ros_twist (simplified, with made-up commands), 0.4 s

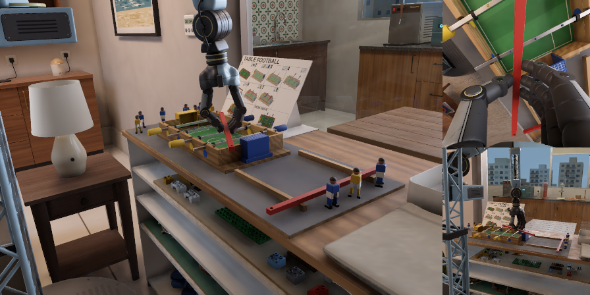R 551 -179 131, 6 -3 -100, 90 -43 7, 7, tips 0 -15 175, 30 15 178, 0 15 178, -30 16 178. Base. Camera 53 -1098 420, 44 84 -32, 88 -48 -6

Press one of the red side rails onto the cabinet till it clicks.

twist: {linear: {x: -0.077, y: 0.239, z: -0.006}, angular: {x: -0.01, y: -0.03, z: 0.74}}
gripper: {position: 0.000}
thumb: {thumb_x: 0.000, thumb_y: 0.000, thumb_z: 0.000}
index: {index_x: 0.000, index_y: 0.000, index_z: 0.000}
middle: {middle_x: 0.000, middle_y: 0.000, middle_z: 0.000}
ring: {ring_x: 0.000, ring_y: 0.000, ring_z: 0.000}
cmd_vel: {linear: {x: 0.000, y: 0.000}, angular: {z: 0.000}}
